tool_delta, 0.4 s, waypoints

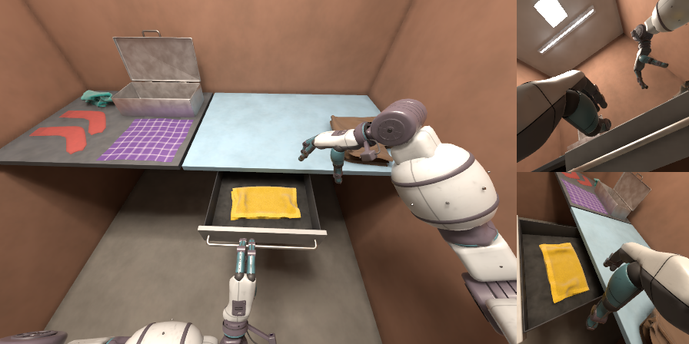R 210 435 404, 0 100 1, -68 -1 73, 119, tips 21 -14 152, 30 130 154, 5 130 155. L -29 558 173, 5 20 98, -1 98 -20, 27, tips 22 -35 153, 30 -82 155, 6 -84 155. Base. Head 3 49. Camera 1406, 0 75 66, 100 0 0

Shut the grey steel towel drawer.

R500500500500500500499t500500500i500500500m500500500 L504572509519500501501t499501500i500500500m500501500
